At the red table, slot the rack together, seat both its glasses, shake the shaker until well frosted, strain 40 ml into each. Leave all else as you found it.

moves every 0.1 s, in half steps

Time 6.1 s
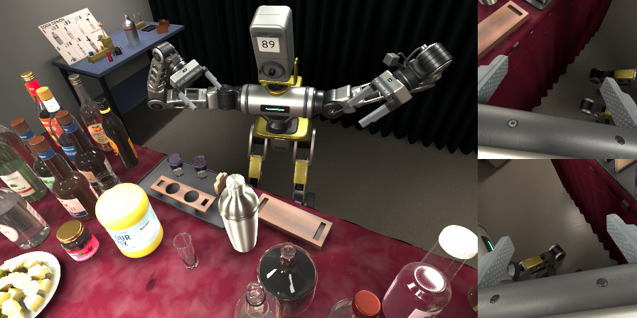C543 R465630465564558450429520432110e400658521 L573623417423563495504513599110e643631472

hold
R500496500 L500496500
R500488500e500488500 L500488500e500488500
R500476500e499476503 L500476500e500476500
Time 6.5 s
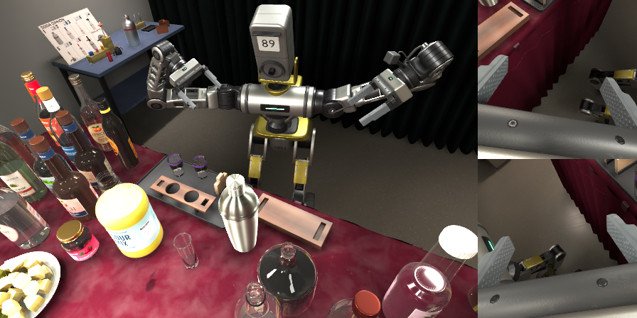C543 R465628465564558450429520432110e401657521 L573621417423563495504513599110e643630472

R500464500e501464502 L500466500e500464500
R500456500e501458496 L500456500e498458501
R500450500e500454489 L500448500e496452499
R500454500e500456494 L500454500e497456499
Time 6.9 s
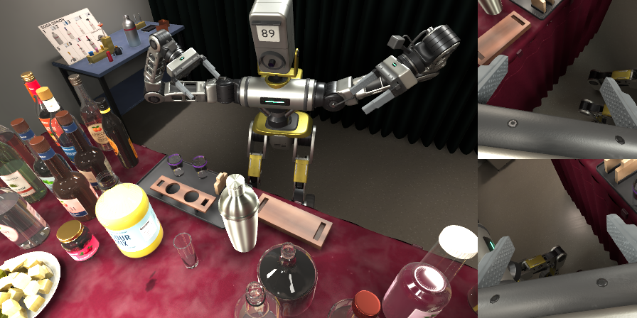C543 R465618465565558450429520432110e401648520 L573611417423563495504513599110e643621472

R500458500e499460498 L500460500e500460500
R500460500e500460500 L500460500e500460500
R500462500e501460502 L500460500e500460500
R500462500e500460500 L500460500e500460500
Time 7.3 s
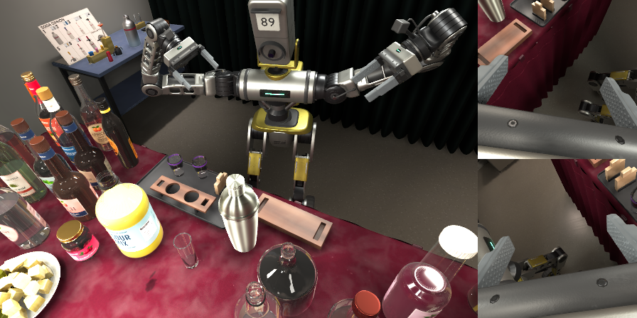C543 R465610465564558450429520432110e401639520 L573603417423563495504513599110e643612472

R500462500e500462500 L500462500e502462499
R500460500e500458500 L500460500e502460499
R500456500e500456500 L500456500e500456500
R500456500e500456500 L500456500e500456500
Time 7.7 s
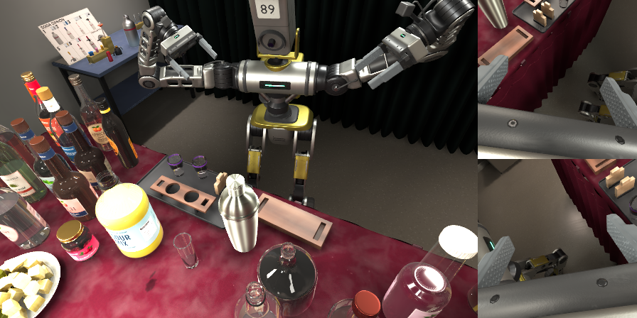C543 R465600465564558450429520432110e401631519 L573594417423563495504513599110e643603472

R500458500e501458502 L500458500e500458500
R500460500e501458502 L500460500e500460500
R500460500e500460500 L500460500e500460500
R500460500e500460500 L500460500e500460500
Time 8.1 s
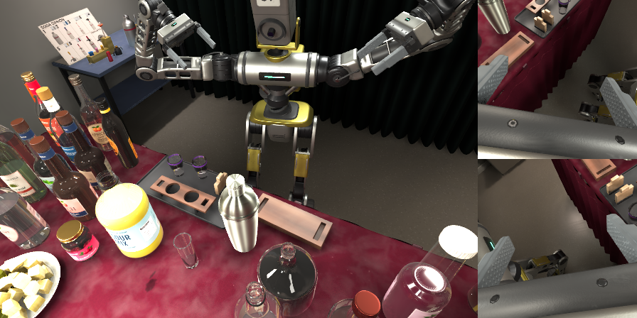C543 R465592465564558450429520432110e401622520 L573585417423563495504513599110e643594472

R500462500e501460502 L500462500e500460500
R500466500e499462504 L500466500e503464501
R500474500e498466513 L500474500e506470500
R500484500e500480511 L500484500e504482501
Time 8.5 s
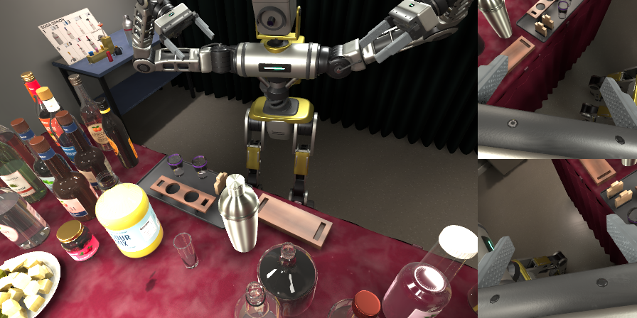C543 R465585465564558450429520432110e401614521 L573578417422563495504513599110e643586472

L500496500
hold
hold
hold
B501500499
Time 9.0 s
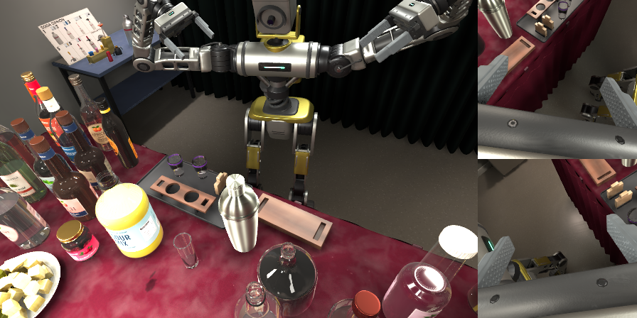C543 R465585465564558450429520432110e401613521 L573578417422563495504513599110e644586472

B510500494
B525500486
B540499477
B548499472
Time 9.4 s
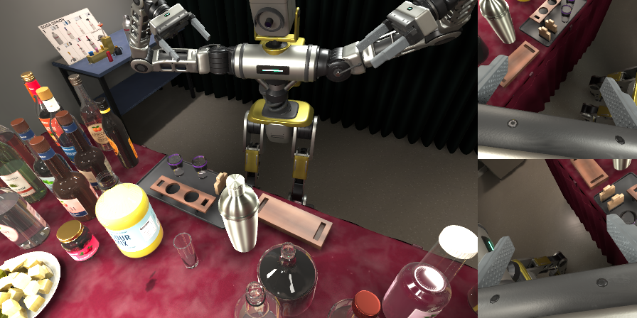C543 R461585460562558447427520435110e398613517 L567578407422563497507513599110e639586459

L497500497 B547499472
B537499477
B521499487
hold
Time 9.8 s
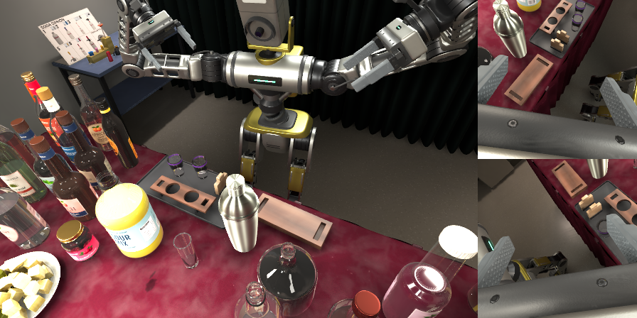C543 R451585448559558444423521440110e394613511 L554578389423563503514512598110e630586436

hold
hold
hold
hold
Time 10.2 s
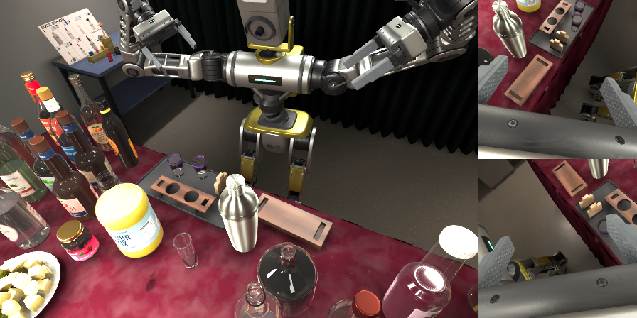C543 R452585449559558444423520440110e394613511 L555578390422563503514513598110e630586437

hold
hold
R492500502 L501516502501498502460
R481500507 L502538504501494502460
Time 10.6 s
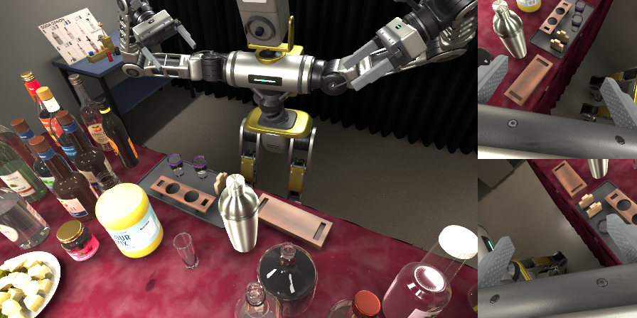C543 R451585449559558444423520440110e394613512 L554579390422563502513513598098e631587437

R469500513 L504570505504488503460
R461500515 L504596509504484505466
R466500512 L503614512505480506500
R476500510 L501620511507478505500
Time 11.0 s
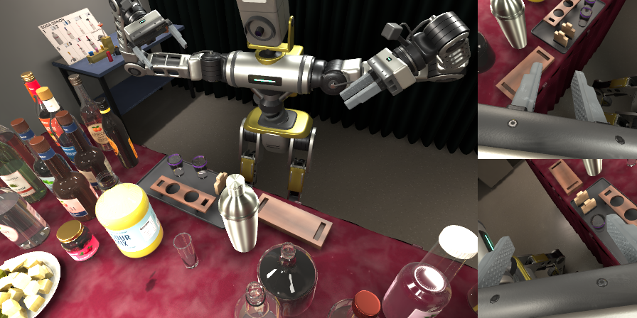C543 R444585452559558444423521440110e394614517 L555598392420560495502510599036e639607438

L492622511508478503500
R496500500 L480622510507474501500e494642501
L464618509509470496500
L453610508511466495500
